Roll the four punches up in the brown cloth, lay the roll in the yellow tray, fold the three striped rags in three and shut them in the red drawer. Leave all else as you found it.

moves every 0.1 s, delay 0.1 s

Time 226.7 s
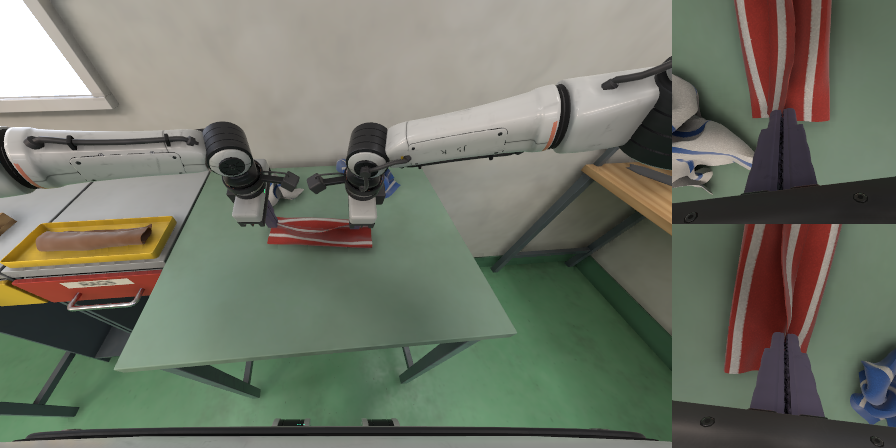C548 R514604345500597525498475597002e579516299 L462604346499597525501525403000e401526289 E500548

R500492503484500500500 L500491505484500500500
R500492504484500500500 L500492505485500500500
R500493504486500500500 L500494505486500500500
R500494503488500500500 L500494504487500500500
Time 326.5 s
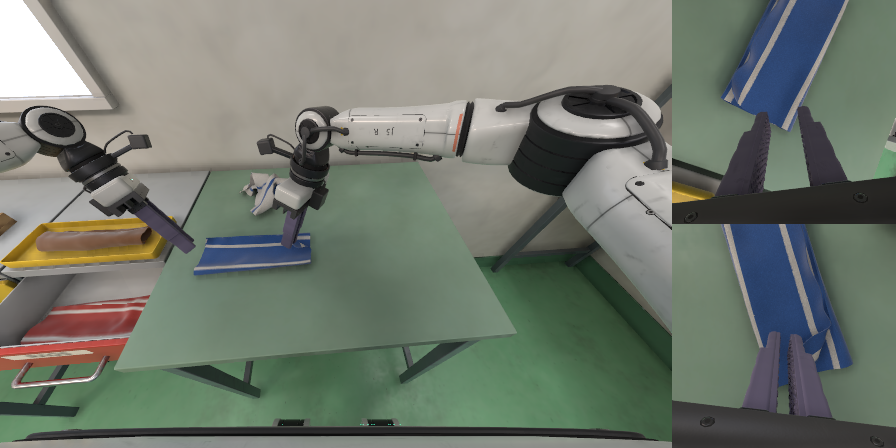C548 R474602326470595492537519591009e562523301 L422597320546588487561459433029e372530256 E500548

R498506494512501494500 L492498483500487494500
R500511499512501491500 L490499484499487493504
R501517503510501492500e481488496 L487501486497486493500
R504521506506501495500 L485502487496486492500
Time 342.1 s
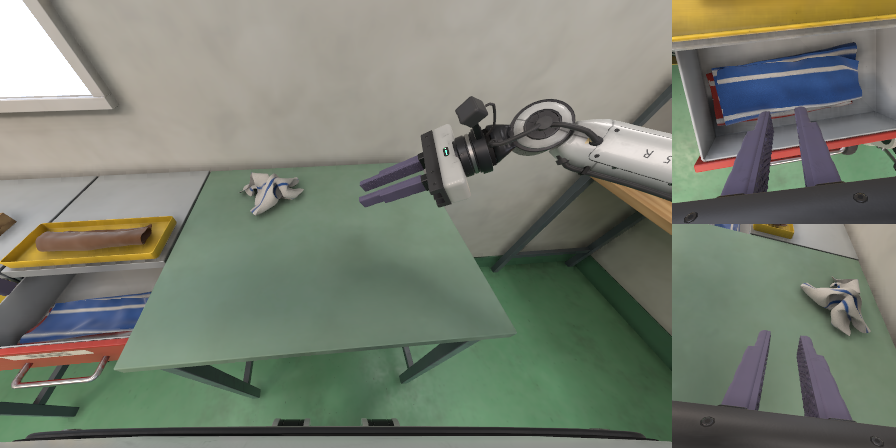C548 R516571335420558518509481598029e625533272 L342599297515599508598484512024e365531224 E500548

L510493507501495497500
L520486514502490495500
L524483517503489494500
L525484518503488493500
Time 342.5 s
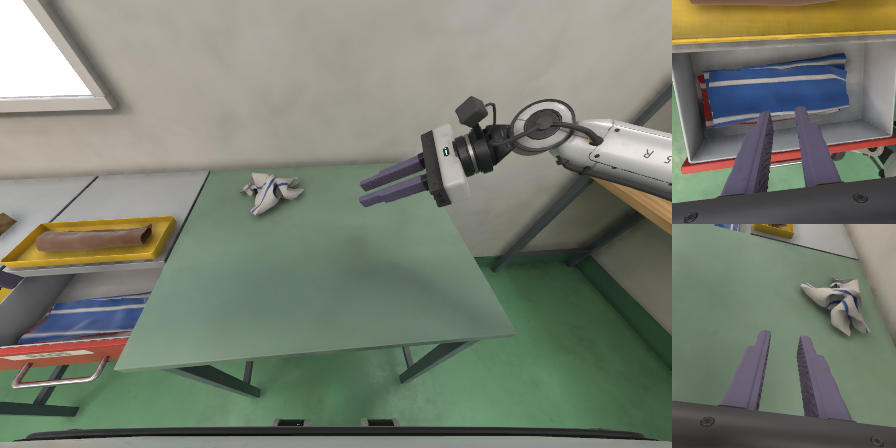C548 R516571335420558518509481598029e625533272 L347596301519598512596479520024e365531224 E500548

L525486518503487493500
L525489519504487493500
L526493520504487493500
L526496520504487493500
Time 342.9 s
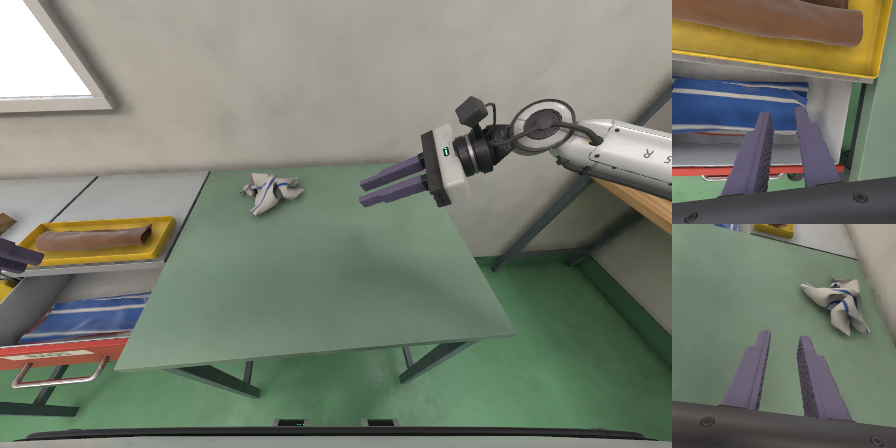C548 R516571335420558518509481598029e625533272 L359590309525594521587468537024e365531223 E500548

L527498521505487492500
L526498521506487492500
L526498522506486492500
L527499522506486492500
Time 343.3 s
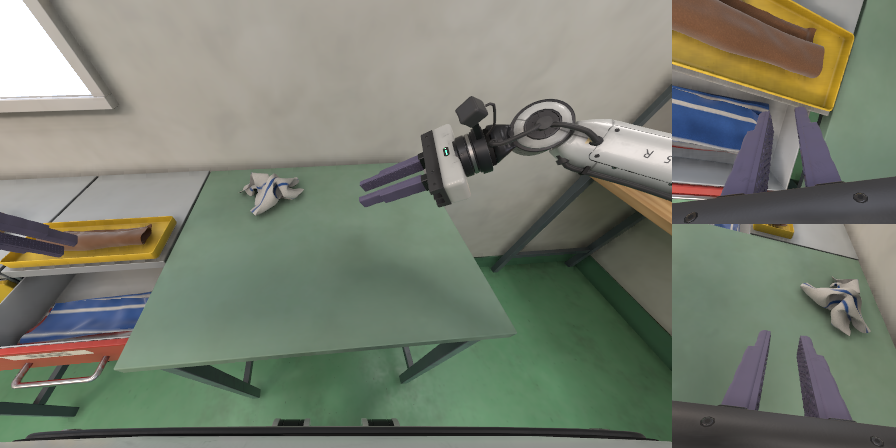C548 R516571335420558518509481598029e625533272 L370589318530589534574456551024e365530222 E500548

L527499523505486492500e499503498
L528499524505486492500
L529499525505486491500
L529500525505486491500
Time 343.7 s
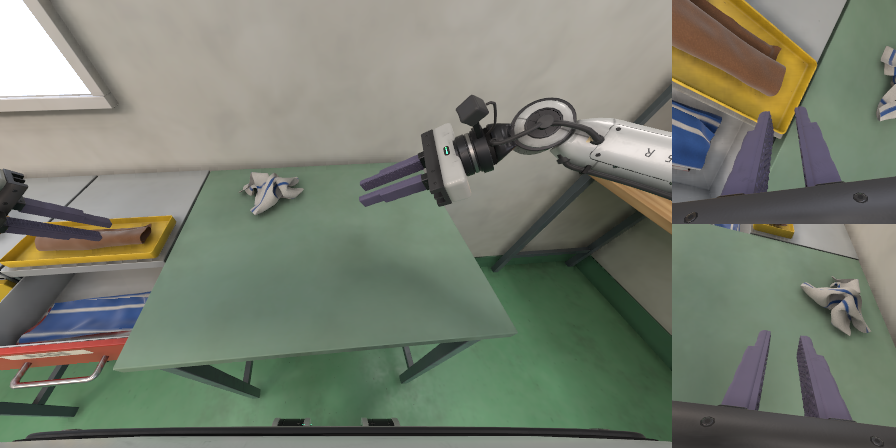C548 R516570335420558518509481598029e625533272 L383588329532582547555444562024e365531222 E500548

L529500526504487491500
L530500527503487490500
L533503528502486489500
L534506529502486489500
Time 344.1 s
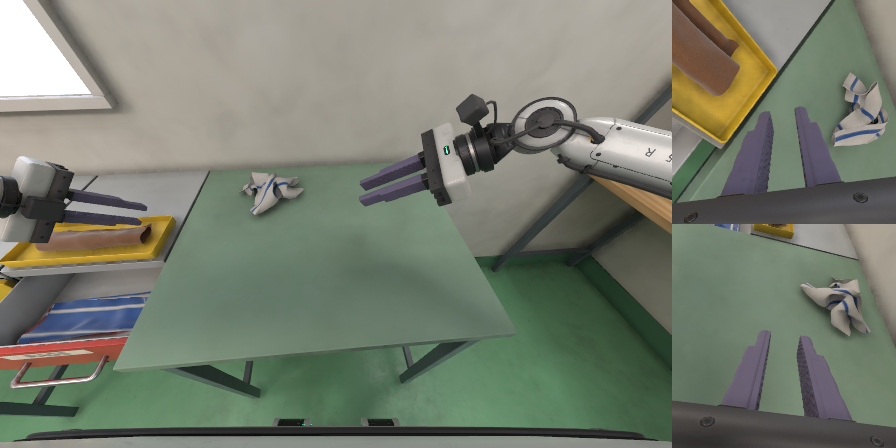C548 R516570335420558518509481598029e625533272 L396588341532575558532434568024e365533228 E500548

L534509530502486489500e501508524
L534512529502486488500e503507526
L532513530502487489500
L530514530501488491500
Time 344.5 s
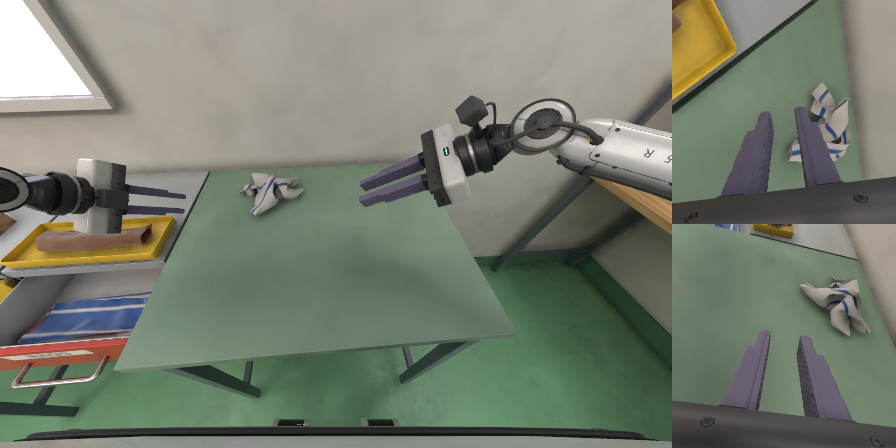C548 R516570335420558518509481598029e625533272 L411593354532568566506429570024e367538240 E500548

L527514530501490492500
L524514531501492493500
L521515531500493494500
L518515531500494495500
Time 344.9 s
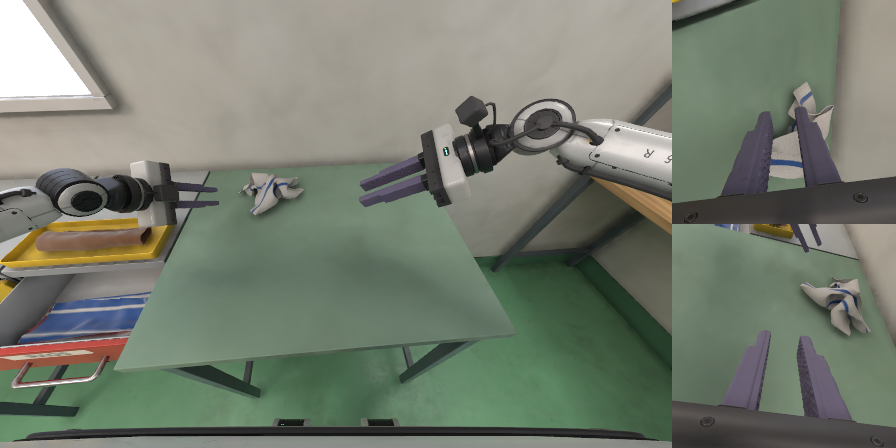C548 R516570335420558518509481598029e625533272 L423599368530564571487429569024e372544255 E500548

L515516530500495496500
L513515527500497496500
L507509517501498498500
hold
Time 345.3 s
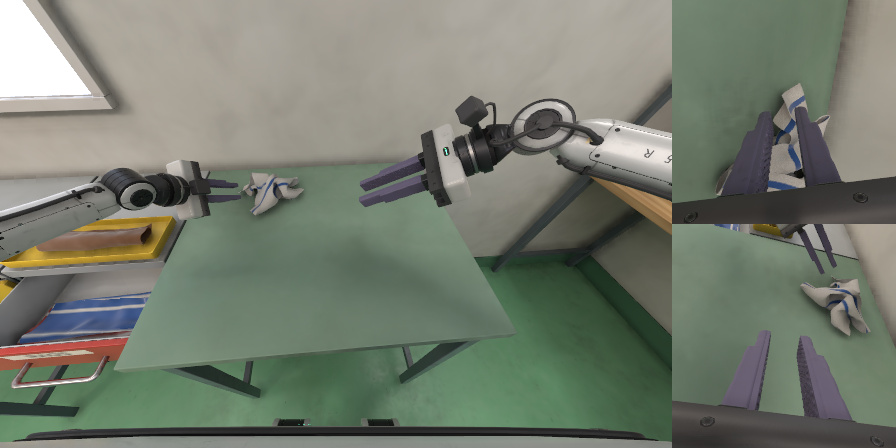C548 R516570335420558518509481598029e625533271 L430606380530562572479430568024e378549264 E500548

L499500500
hold
L500500501
L502502505
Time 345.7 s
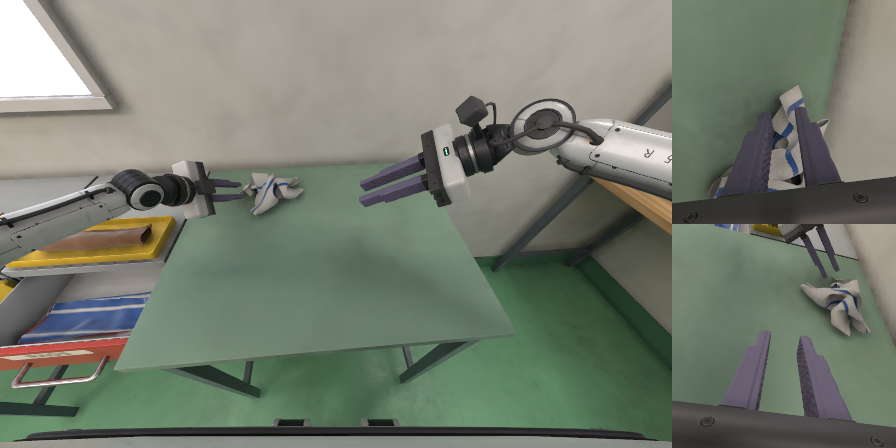C548 R516570335420558518509481598029e625533272 L430606380530561573478430568024e378550264 E500548

L503503509
L503503510
L503502509
L501501508
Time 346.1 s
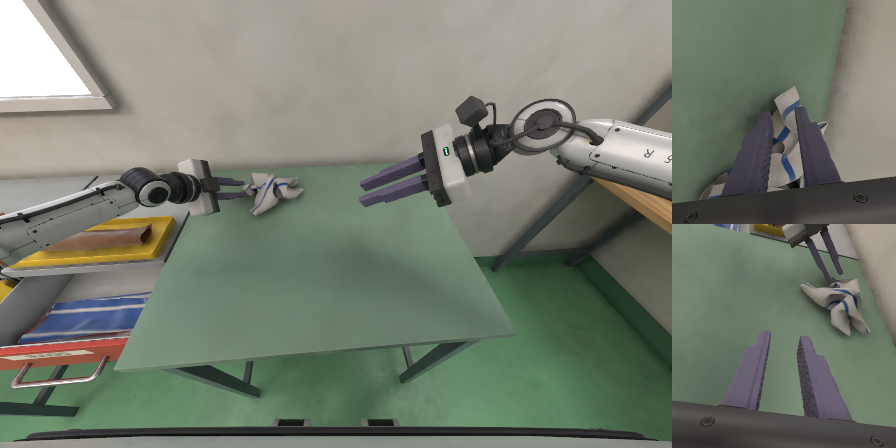C548 R516570335420558518509481598029e625533272 L431607384530561573478430568024e381551268 E500548

L500500508
L498500508
L497500508e504496507
L497499507e503496505
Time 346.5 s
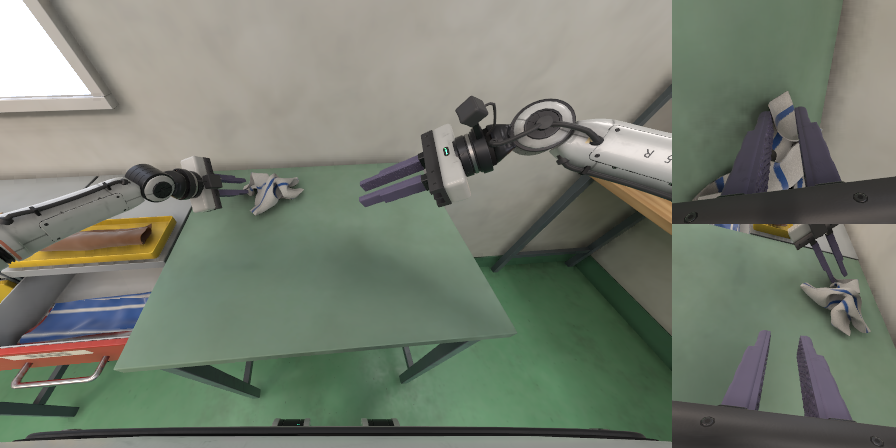C548 R516570335420558518509481598029e625533272 L431608388530562573478430568024e383551270 E500548

L496498506
L497500503
hold
hold
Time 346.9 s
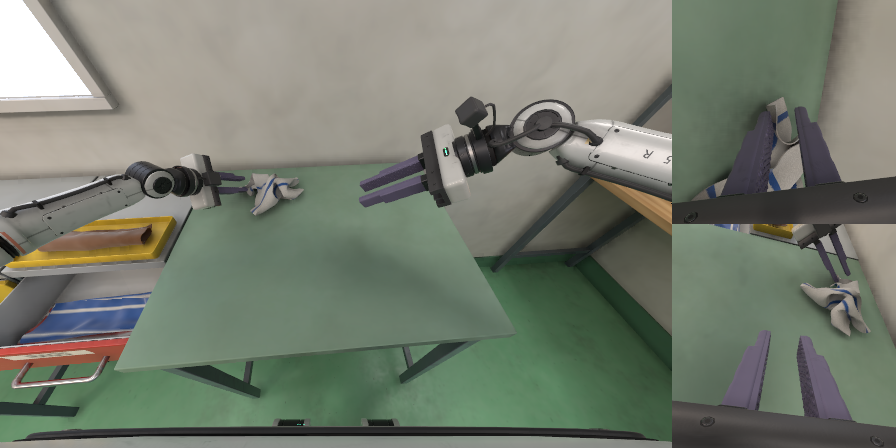C548 R516571335420558518509481598029e625533272 L430607390530561573478430568024e384550271 E500548

L500501501497503499500
L499502501494506497500
L500501501494506497500
L500502500494506497500
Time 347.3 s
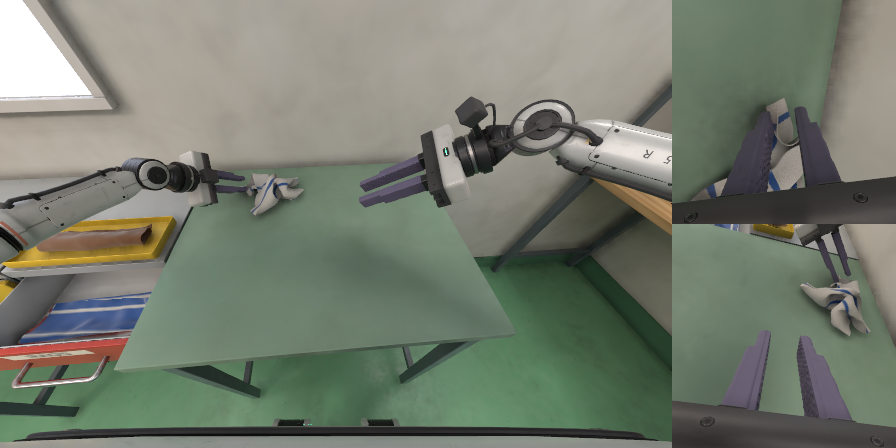C548 R516571335420558518509481598029e625533272 L430608390536565567481435574024e385551273 E500548

L500502500494507497500
L500502500494507497500
L500503500494507497500
L500502501494506497500
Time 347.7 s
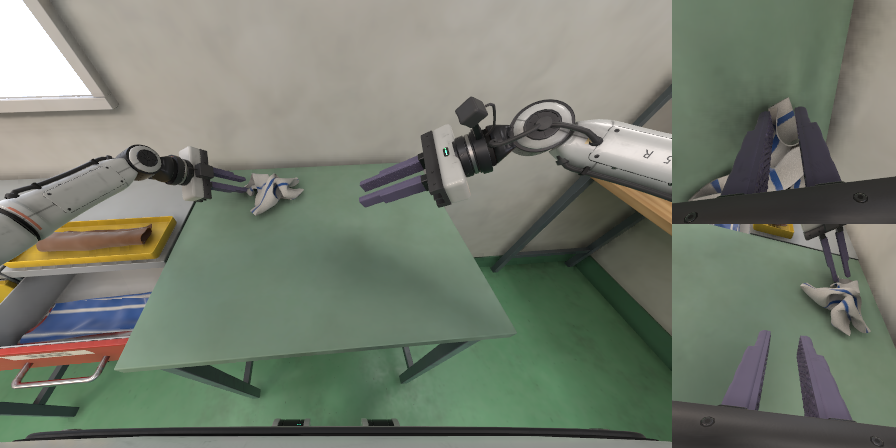C548 R516571335420558518509481598029e625533272 L430609390546569556486443581024e390552278 E500548

hold
L500501500499501500500
L500501500
hold
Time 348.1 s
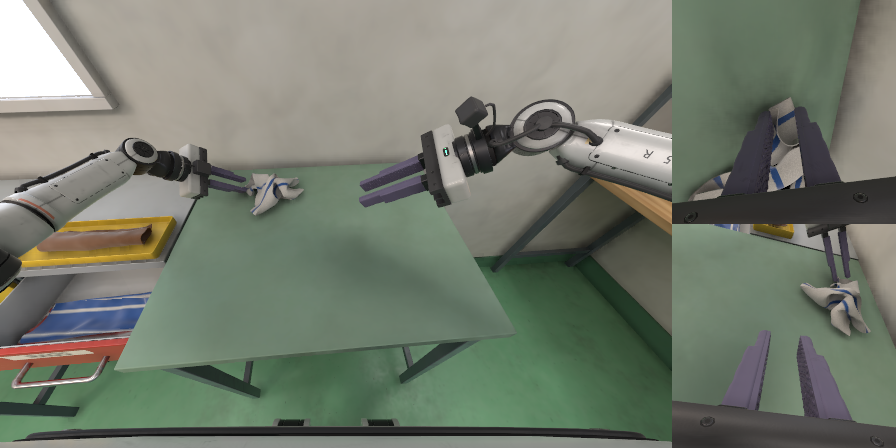C548 R516571335420558518509481598029e625533272 L430609390549570552488446583023e393552280 E500548

hold
L501501498498500503500
L501500495495500507500
L502501495494501510500
L503501497493501512500
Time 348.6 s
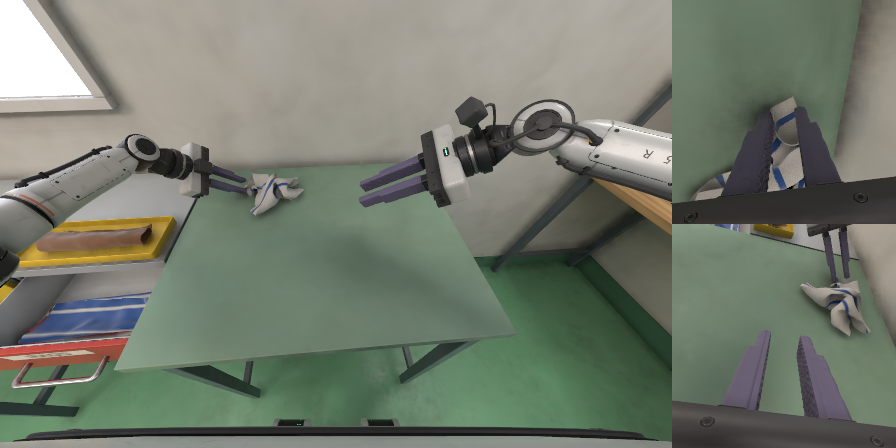C548 R516571335420558518509481598029e625533272 L430609389544575549492449586024e394549282 E500548

L503503499492501513500
L502503501492501513500
L501502501495501508500
L500501501
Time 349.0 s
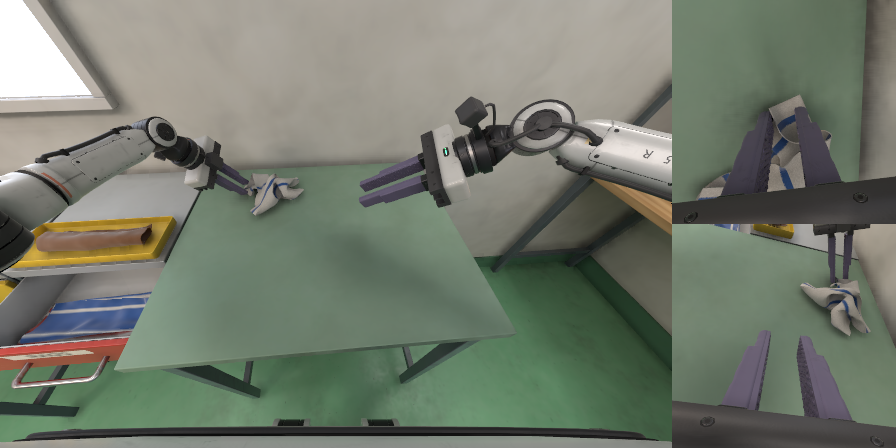C548 R516571335420558518509481598029e625533272 L432610388530587539502459591024e401545288 E500548

hold
hold
hold
L500501500500500500494
hold
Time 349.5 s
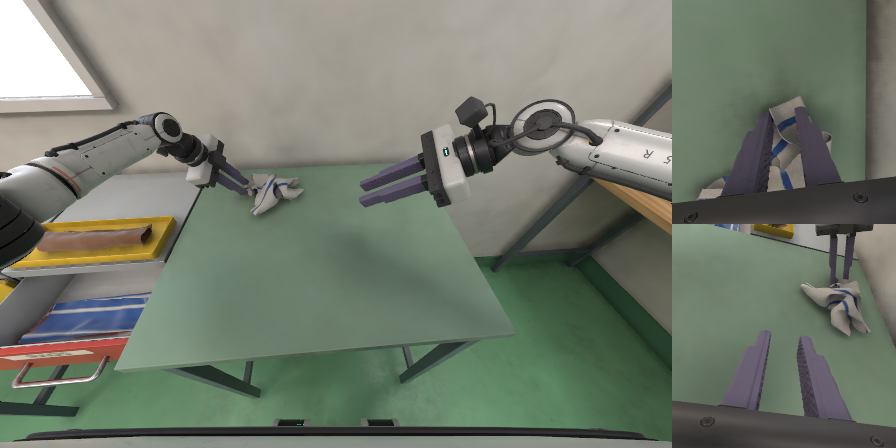C548 R516571335420558518509481598029e625533272 L431610388530587538503459591023e401544288 E500548

hold
hold
hold
hold
L500499500500500500495
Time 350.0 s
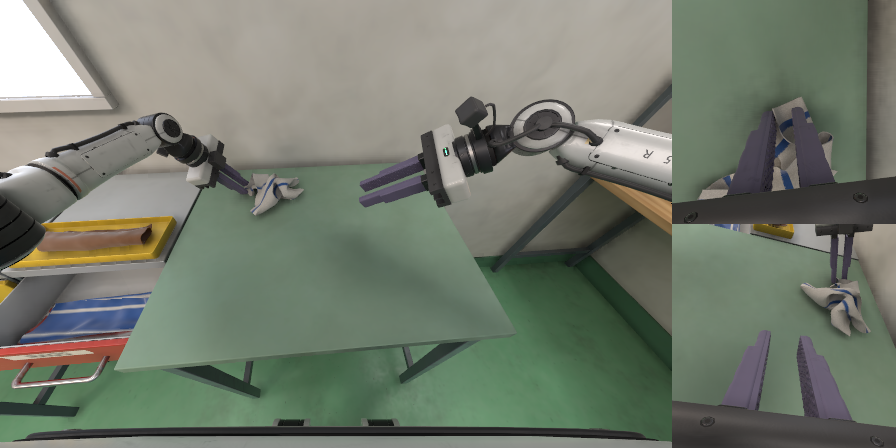C548 R516571335420558518509481598029e625533272 L431610388530588538503459591018e401545288 E500548

L500500500
L500500500500500500496
L500501499
L500501498500500500497
